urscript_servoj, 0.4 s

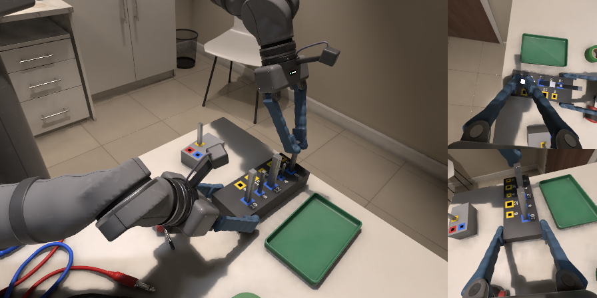R joints 35 22 -30 79 86 -72 158, 669 -88 25, 39 66 -64, 86 -51 0, 80. L joints 75 16 -78 61 -134 74 -6, 753 44 101, 40 -24 -88, -51 -86 0, 6. Camera 735 -448 465, -19 75 -64, 95 30 7
servoj([0.6124, 0.3891, -0.5304, 1.3761, 1.4957, -1.2500, 2.7647]) # right
rq_move(91) # right
servoj([1.3131, 0.2714, -1.3587, 1.0564, -2.3347, 1.2898, -0.1012]) # left
rq_move(242) # left

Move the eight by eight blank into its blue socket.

servoj([0.6123, 0.3888, -0.5305, 1.3762, 1.4943, -1.2491, 2.7653]) # right
rq_move(111) # right
servoj([1.2908, 0.2604, -1.3587, 1.0356, -2.3394, 1.2603, -0.0980]) # left
rq_move(255) # left
